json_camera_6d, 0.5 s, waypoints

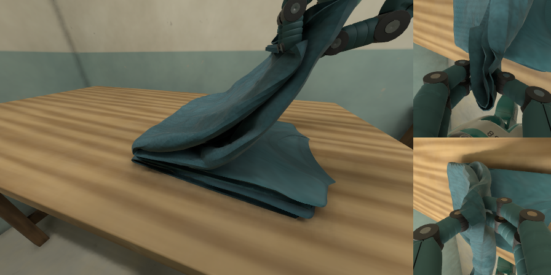R 171 -193 307, -55 63 55, 80 60 11, 3, tips 0 -14 145, 12 6 146, -12 5 147. L 88 -94 133, -56 61 56, 78 61 13, 3, tips 0 15 145, 12 -5 147, -12 -5 147. Base. Head -5 30. Camera 189, 0 -87 -50
{"right": {"position": [0.171, -0.193, 0.307], "rotation": [0.261, -0.495, 0.829, 0.796, 0.596, 0.105], "gripper": 0.003, "thumb": [0.000, -0.014, 0.145], "index": [0.012, 0.006, 0.146], "middle": [-0.012, 0.005, 0.147]}, "left": {"position": [0.088, -0.094, 0.133], "rotation": [0.263, -0.513, 0.817, 0.784, 0.607, 0.128], "gripper": 0.003, "thumb": [0.000, 0.015, 0.145], "index": [0.012, -0.005, 0.147], "middle": [-0.012, -0.005, 0.147]}, "base": [0.000, 0.000, 0.000], "head": [-0.088, 0.522]}

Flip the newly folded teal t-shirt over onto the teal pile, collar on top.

{"right": {"position": [0.206, -0.126, 0.331], "rotation": [0.259, -0.499, 0.827, 0.747, 0.647, 0.156], "gripper": 0.000, "thumb": [0.000, 0.001, 0.138], "index": [0.012, -0.004, 0.141], "middle": [-0.012, -0.008, 0.141]}, "left": {"position": [0.121, -0.028, 0.157], "rotation": [0.271, -0.519, 0.811, 0.734, 0.657, 0.176], "gripper": 0.000, "thumb": [0.000, -0.001, 0.138], "index": [0.012, 0.008, 0.140], "middle": [-0.012, 0.007, 0.140]}, "base": [0.000, 0.000, 0.000], "head": [-0.088, 0.521]}
